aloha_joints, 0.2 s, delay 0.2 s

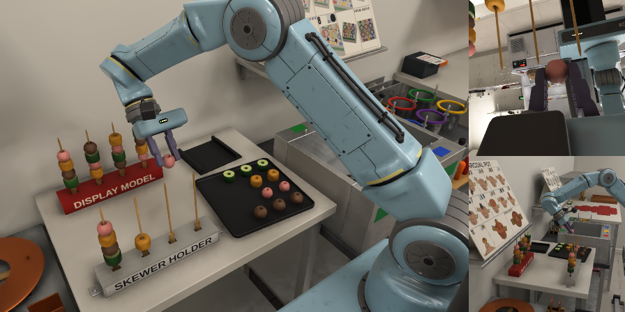R joints -21 45 4 77 -27 118 -18, 495 241 228, -64 0 -76, 0 -100 0, 24. Torso joints 575. Base. Camera -94 481 669, 67 -47 -57, -57 -82 0
[-0.367, 0.777, 0.071, 1.337, -0.470, 2.062, -0.312, 0.34, 0.575, 0.000, 0.000, 0.000]

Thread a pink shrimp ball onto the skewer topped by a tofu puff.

[-0.376, 0.776, 0.077, 1.322, -0.473, 2.082, -0.307, 0.29, 0.575, 0.000, 0.000, 0.000]
